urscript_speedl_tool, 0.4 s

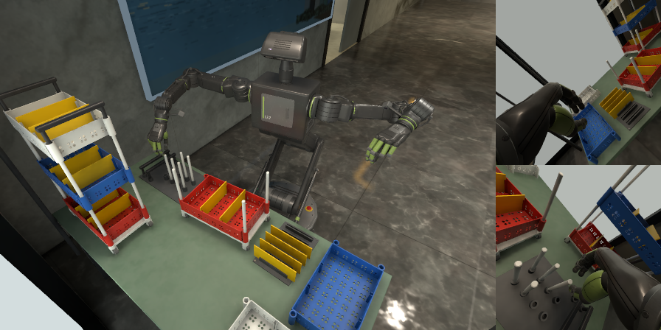R -429 784 1053, 0 100 0, -31 0 -95, 25, tips 15 27 124, 24 67 125, 6 67 125, -10 40 66, -22 40 59. L 420 600 734, -32 92 -23, 76 39 52, 16, tips 15 -31 124, 24 -62 125, 6 -62 125, -10 -40 66, -21 -39 59. Base. Camera 1002, -2 64 76, 100 2 0

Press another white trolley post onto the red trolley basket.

speedl(in_tool([0.005, -0.002, 0.134, 0.00, 0.00, 0.00]), a=5) # right
rq_move(188) # right
set_thumb([0.000, 0.000, 0.000]) # right
set_index([0.000, 0.000, 0.000]) # right
set_middle([0.000, 0.000, 0.000]) # right
set_ring([0.000, 0.000, 0.000]) # right
set_little([0.000, 0.000, 0.000]) # right
speedl(in_tool([0.000, 0.000, 0.000, 0.00, 0.00, 0.00]), a=5) # left
rq_move(210) # left
set_thumb([0.000, 0.000, 0.000]) # left
set_index([0.000, 0.000, 0.000]) # left
set_middle([0.000, 0.000, 0.000]) # left
set_ring([0.000, 0.000, 0.000]) # left
set_little([0.000, 0.000, 0.000]) # left
set_base([0.000, 0.000, 0.000])
